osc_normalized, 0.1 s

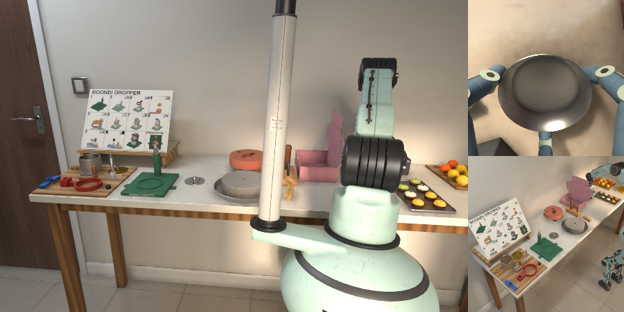R 606 1 24, -1 0 -100, 62 78 -1, 94, tips 0 -58 147, 47 26 147, -47 26 147. Base. Camera -736 42 525, 88 35 -33, 38 -93 0

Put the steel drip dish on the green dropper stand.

[0.000, 0.000, 0.000, 0.000, 0.000, 0.000, -0.10, 0.000, 0.000, 0.000, 0.000, 0.000, 0.000, 0.000, 0.000, 0.000, 0.000, 0.000, 0.000]
